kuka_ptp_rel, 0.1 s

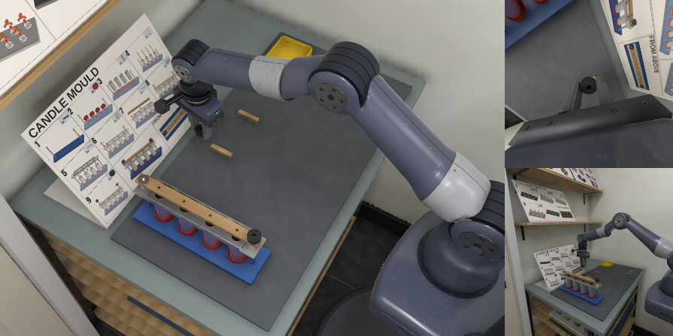R joints -7 64 43 0 73 100, 683 77 130, 0 -1 -100, 100 -6 0, 29. Torso joints 588. Base. Camera 102 642 1166, 34 -44 -83, -79 -62 1

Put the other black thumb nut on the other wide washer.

PTP_REL {A1 -2.11, A2 0.48, A3 -2.07, A4 -0.11, A5 1.66, A6 -0.04}
GRIP(21.2)
